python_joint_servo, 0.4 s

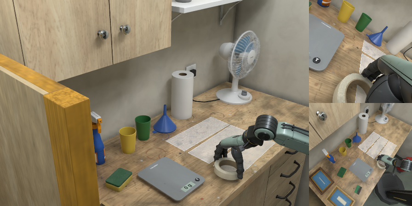R joints -72 -17 121 -24 -75 41, 252 324 44, 0 0 -100, 85 53 0, 104, tips 20 -4 149, 27 119 150, 5 119 150, -16 114 145. Torso joints 824. Camera -808 620 842, 90 -1 -44, -1 -100 0
arm.servo_j([-1.261, -0.302, 2.112, -0.415, -1.310, 0.708])
arm.gripper.move(0.104)
arm.move_thumb(0.020, -0.004, 0.149)
arm.move_index(0.027, 0.119, 0.150)
arm.move_middle(0.005, 0.119, 0.150)
arm.move_ring(-0.016, 0.114, 0.145)
torso.move(0.824)

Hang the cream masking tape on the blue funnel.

arm.servo_j([-1.106, -0.125, 2.126, -0.311, -1.431, 0.485])
arm.gripper.move(0.089)
arm.move_thumb(0.020, 0.019, 0.151)
arm.move_index(0.027, 0.104, 0.152)
arm.move_middle(0.005, 0.110, 0.151)
